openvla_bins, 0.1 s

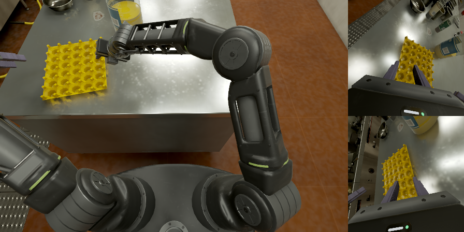R -281 -239 755, -55 -7 83, 83 8 56, 46. L -625 -217 735, 18 -22 96, 89 -37 -26, 46. Camera 716, 0 -46 -89

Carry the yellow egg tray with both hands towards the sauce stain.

128 128 128 128 128 128 106 128 128 127 128 128 128 107
